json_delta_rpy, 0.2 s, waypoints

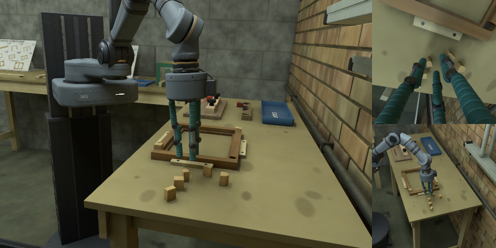R 632 124 931, 11 3 -99, -29 96 -1, 34. Base. Camera 1198 -239 1208, -81 50 -29, 52 86 4

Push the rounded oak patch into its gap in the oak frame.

{"arm": {"position": {"x": 11.1, "y": -16.7, "z": -8.0}, "rotation": {"roll": -1.3, "pitch": 5.2, "yaw": 0.4}}, "base": {"forward": 0.0, "left": -0.1, "turn_left": 0.0}}
